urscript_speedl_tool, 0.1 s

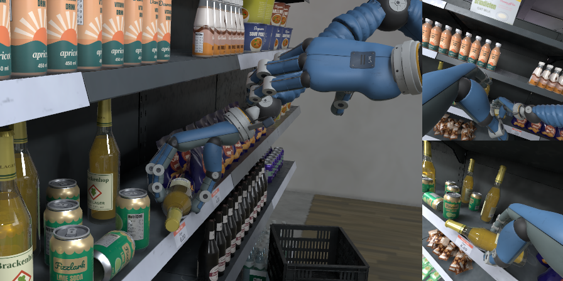R -62 387 1199, -25 94 -25, -97 -26 -1, 62, tips 27 28 198, 37 116 200, 7 115 199, -22 113 194. L 180 107 1040, -31 54 78, 94 29 17, 154, tips 26 17 196, 37 -167 199, 7 -168 200, -22 -169 194. Camera 426, 1 20 98, 100 -5 0

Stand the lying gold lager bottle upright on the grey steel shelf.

speedl(in_tool([0.009, 0.010, -0.022, -0.15, 0.18, -0.02]), a=5) # right
rq_move(177) # right
set_thumb([0.000, 0.000, 0.000]) # right
set_index([0.000, 0.000, 0.000]) # right
set_middle([0.000, 0.000, 0.000]) # right
set_ring([0.000, 0.000, 0.000]) # right
speedl(in_tool([0.000, 0.000, 0.000, 0.00, 0.00, 0.00]), a=5) # left
rq_move(0) # left
set_thumb([0.000, 0.000, 0.000]) # left
set_index([0.000, 0.000, 0.000]) # left
set_middle([0.000, 0.000, 0.000]) # left
set_ring([0.000, 0.000, 0.000]) # left
